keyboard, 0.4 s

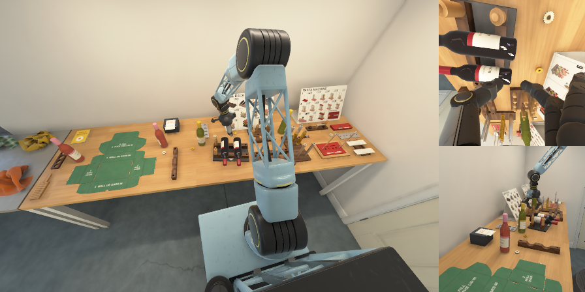R 82 762 750, 28 96 2, -6 -1 100, 36, tips 0 -31 176, 30 121 160, 0 28 178, -30 124 157. Base. Camera 921, 0 78 62, 100 0 0

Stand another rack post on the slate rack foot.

> d50 r4 w16 k7 q18 l5 index 0 1 0
